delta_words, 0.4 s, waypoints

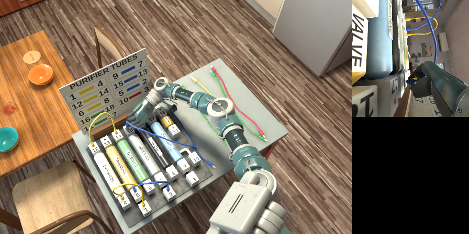R -208 1228 675, -76 64 -10, -14 -31 -94, 0, tips 8 48 119, 15 66 127, 6 45 62, -10 43 56, -22 42 51. Base. Camera 2092, 0 87 50, 100 1 0

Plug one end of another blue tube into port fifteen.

R up 3 away 1 tipaway 1t512529482i510450471m500500501r500499500l501499500 B500500500
